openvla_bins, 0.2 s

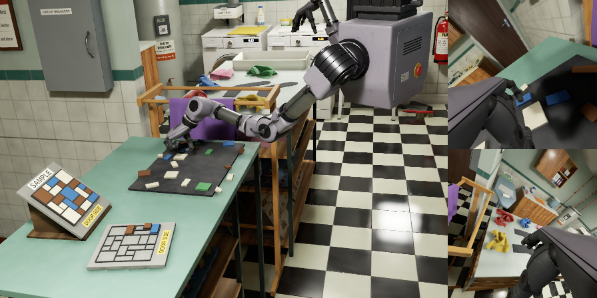R 372 -548 2204, 7 92 39, -72 -23 66, 96, tips 15 -12 123, 26 105 124, 5 106 125, -16 106 122, -40 102 103. L -178 13 1913, 7 92 39, 98 0 -18, 31, tips 15 -15 109, 24 -78 110, 5 -43 74, -11 -40 66, -27 -38 59. Base. Camera 783, -7 -92 -39

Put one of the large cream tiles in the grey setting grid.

128 128 128 128 128 128 255 128 128 128 128 128 128 128 128 128 128 128 128 128 128 128 128 130 135 128 125 127 83 128 128 128 128 128 128 128 128 128 128 128 128 128 128 128 128 128 128
